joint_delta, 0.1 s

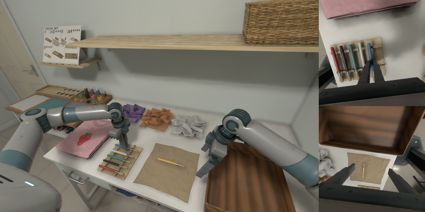R joints 81 50 -69 115 99 -87 -24, 546 -180 962, 0 34 -94, -100 2 0, 128. L joints 89 48 -95 105 88 -85 -33, 593 268 853, 0 0 -100, 100 -1 0, 12. Torso joints 638. Base. Camera 101 -190 1533, 77 33 -54, 36 -93 -7

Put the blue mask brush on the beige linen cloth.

L515468511508515481539496 B500500500
